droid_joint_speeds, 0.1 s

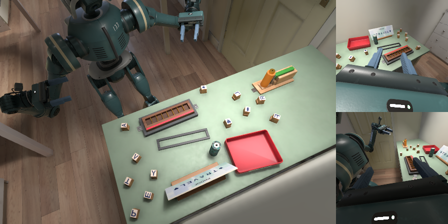R joints 7 41 48 125 -46 95 -32, 281 -284 279, 24 96 -12, 97 -23 10, 110. L joints 21 56 25 126 -79 76 -19, 410 274 299, 64 -69 -32, -76 -62 -18, 51. Torso joints 403. Base. Camera 938 -208 884, -42 26 -87, 61 79 -7

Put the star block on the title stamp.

[0.00, 0.00, 0.00, 0.00, 0.00, 0.00, 0.00, 0.00, -0.29, 0.06, -0.64, -0.04, -0.82, -0.20, 0.23, 0.54, 0.000, 0.000, 0.000, 0.00]
